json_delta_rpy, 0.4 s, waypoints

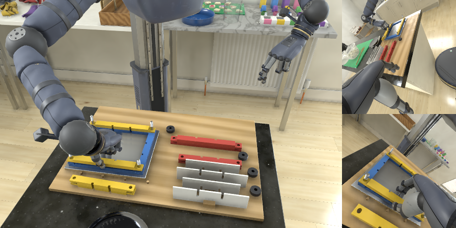R 385 -441 56, -3 1 -100, -72 69 3, 14, tips 15 32 124, 23 61 126, 6 62 125, -10 42 56, -21 38 54. L 440 180 147, 0 0 -100, 5 100 0, 96, tips 15 12 123, 24 -105 124, 6 -106 125, -10 -40 67, -21 -39 60. Base. Camera 930 -574 635, -65 43 -62, 56 83 -2

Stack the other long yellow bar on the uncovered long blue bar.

{"right": {"position": {"x": 0.5, "y": 0.2, "z": -5.9}, "rotation": {"roll": -0.1, "pitch": -0.1, "yaw": 0.0}, "grip": 0.00, "thumb": {"thumb_x": 1.0, "thumb_y": 7.0, "thumb_z": -2.0}, "index": {"index_x": -1.0, "index_y": -4.0, "index_z": -1.0}, "middle": {"middle_x": 0.0, "middle_y": -4.0, "middle_z": -1.0}, "ring": {"ring_x": -0.1, "ring_y": 0.1, "ring_z": -0.4}, "little": {"little_x": 0.6, "little_y": 0.0, "little_z": 0.4}}, "left": {"position": {"x": 0.1, "y": -0.1, "z": -0.1}, "thumb": {"thumb_x": -0.1, "thumb_y": -0.3, "thumb_z": 0.1}, "index": {"index_x": -0.4, "index_y": -0.1, "index_z": 0.0}, "middle": {"middle_x": -0.5, "middle_y": 0.0, "middle_z": 0.0}, "ring": {"ring_x": 0.0, "ring_y": 0.0, "ring_z": 0.2}, "little": {"little_x": 0.4, "little_y": 0.0, "little_z": -0.2}}}
